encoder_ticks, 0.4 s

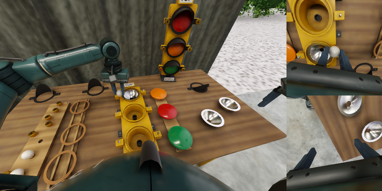R joints 145 95 -126 116 -85 109 -70, 321 -448 1025, 0 0 -100, 100 5 0, 110. L joints 90 36 -83 98 92 -97 62, 469 145 980, -1 0 -100, -1 100 0, 29. Torso joints 376. Base. Head 3 44. Camera 111 5 1308, 72 4 -69, 5 -100 0
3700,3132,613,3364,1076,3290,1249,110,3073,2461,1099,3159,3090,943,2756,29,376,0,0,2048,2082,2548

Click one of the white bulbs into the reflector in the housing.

3702,3130,615,3363,1079,3292,1250,110,3069,2321,1087,2953,3061,962,2687,23,375,0,0,2048,2082,2547
